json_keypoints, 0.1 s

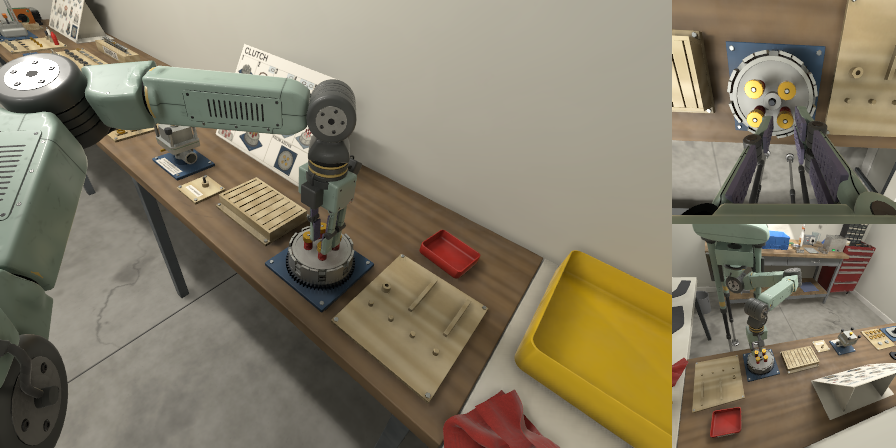R 676 92 115, 0 0 -100, 19 -98 0, 27. Base. Camera 378 -246 547, 52 54 -66, 76 -64 8
{"arm": {"points": [675.9, 92.2, 235.3, 672.0, 115.2, 115.3, 680.7, 69.4, 115.3]}, "base": [0.0, 0.0, 0.000]}

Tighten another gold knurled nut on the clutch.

{"arm": {"points": [675.6, 91.8, 231.8, 672.3, 114.6, 111.8, 679.7, 69.2, 111.8]}, "base": [0.1, 0.0, 0.000]}
